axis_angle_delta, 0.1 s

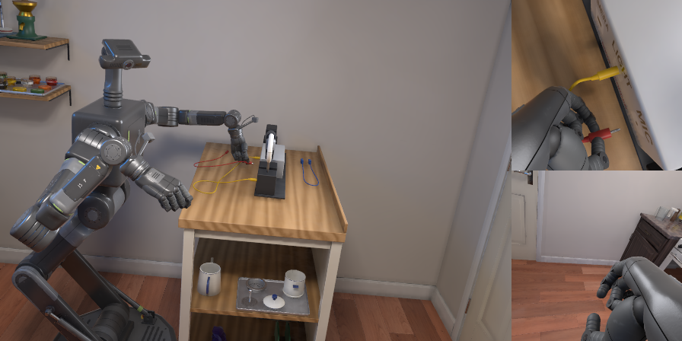R 341 -450 243, 33 26 -91, 88 -42 20, 11, tips 18 28 106, 18 66 108, 6 43 75, -10 40 66, -21 39 60. L 458 491 49, 42 -54 -73, 4 -79 61, 0, tips 17 -36 107, 18 -57 109, 7 -45 62, -10 -43 56, -22 -42 51. Base. Camera 586 -1615 812, -4 94 -35, 99 8 9

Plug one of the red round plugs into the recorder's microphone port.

right position: 0.0 0.0 0.0; gripper: 1.1; thumb: 0.0 0.0 0.0; index: 0.0 0.1 0.0; middle: 0.0 0.0 0.0; ring: 0.0 0.0 0.0; little: 0.0 0.0 0.0
left position: 1.2 0.0 0.2; rotation: -0.04 -0.46 0.89 3.4; gripper: 0.0; thumb: 0.1 -1.3 -0.7; index: 0.3 1.4 -0.8; middle: 0.0 -0.1 -0.1; ring: 0.0 -0.1 -0.1; little: 0.0 0.0 0.0
base: 0.0 0.0 0.0
